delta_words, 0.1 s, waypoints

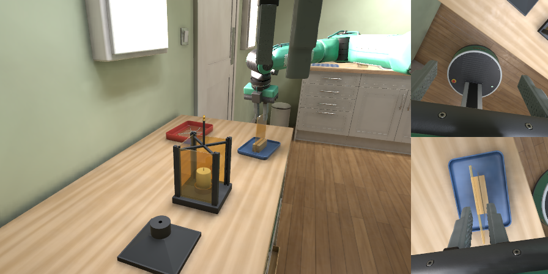R 210 295 965, 14 97 22, 84 0 -54, 20. L 86 31 329, 0 100 0, -7 0 100, 110. Camera 434, 0 37 93, 100 -1 0

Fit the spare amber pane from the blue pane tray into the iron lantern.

R left 1 down 2 tipaway 0 open 1 L near 1 tipaway 0
